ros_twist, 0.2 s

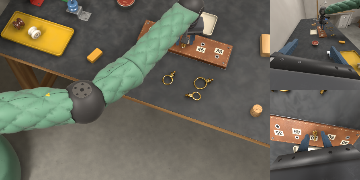R 1052 -309 48, 0 0 -100, -86 50 0, 40. L 828 211 233, 54 -80 -24, -83 -48 -29, 110. Camera 455 -925 1301, 24 39 -89, 84 -54 -1

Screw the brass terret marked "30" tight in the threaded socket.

right_twist: {linear: {x: 0.003, y: -0.002, z: 0.001}, angular: {x: -0.02, y: 0.00, z: 2.10}}
right_gripper: {position: 0.040}
left_twist: {linear: {x: 0.000, y: 0.000, z: 0.000}, angular: {x: 0.00, y: 0.00, z: 0.00}}
left_gripper: {position: 0.110}
